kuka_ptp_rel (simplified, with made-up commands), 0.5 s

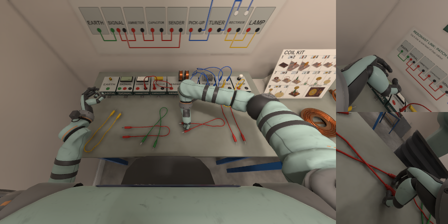R joints 62 31 -73 83 137 -116 -78, 360 -97 3, 0 -1 -100, -100 3 0, 12, tips 15 22 90, 14 56 92, 5 37 62. L joints -15 24 4 131 15 -23 112, 434 292 199, 76 -65 0, -65 -76 0, 11, tips 15 -23 90, 14 -57 91, 5 -37 62. Torso joints 285. Base. Head 0 55. Camera 106 1 576, 50 0 -87, 0 -100 0

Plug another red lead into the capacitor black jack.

R: PTP_REL {A1 -0.58, A2 -0.57, A3 0.03, A4 -1.18, A5 -0.78, A6 0.13, A7 -0.88}
R: GRIP(9.2)
R: SET_thumb({thumb_x -0.9, thumb_y 3.3, thumb_z -0.2})
R: SET_index({index_x -0.5, index_y -3.0, index_z 0.4})
L: PTP_REL {A1 0.14, A2 0.00, A3 -0.03, A4 -0.11, A5 0.01, A6 -0.07, A7 0.01}
L: GRIP(11.5)
